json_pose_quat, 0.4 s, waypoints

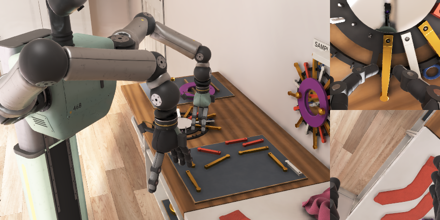R 479 -74 269, 0 0 -100, 0 100 0, 126, tips 0 -75 145, 23 74 147, 0 74 147, -23 74 147. L 194 625 39, 2 -2 -100, -24 97 -2, 19, tips 0 20 145, 23 -82 143, 0 -17 146, -23 -82 143. Base. Camera 1048 -889 939, -52 74 -43, 83 56 -4
{"right": {"position": [0.479, -0.074, 0.269], "rotation": [0.001, 0.000, -1.000, 0.001], "gripper": 0.126, "thumb": [0.000, -0.075, 0.145], "index": [0.023, 0.074, 0.147], "middle": [0.000, 0.074, 0.147], "ring": [-0.023, 0.074, 0.147]}, "left": {"position": [0.194, 0.625, 0.039], "rotation": [0.007, -0.122, 0.993, -0.010], "gripper": 0.019, "thumb": [0.000, 0.020, 0.145], "index": [0.023, -0.082, 0.143], "middle": [0.000, -0.017, 0.146], "ring": [-0.023, -0.082, 0.143]}, "base": [0.000, 0.000, 0.000]}

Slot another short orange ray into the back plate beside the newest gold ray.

{"left": {"position": [0.234, 0.622, 0.068], "rotation": [0.005, 0.083, 0.996, -0.008], "gripper": 0.029, "thumb": [0.000, 0.024, 0.145], "index": [0.023, -0.101, 0.130], "middle": [0.000, -0.022, 0.146], "ring": [-0.023, -0.101, 0.130]}}
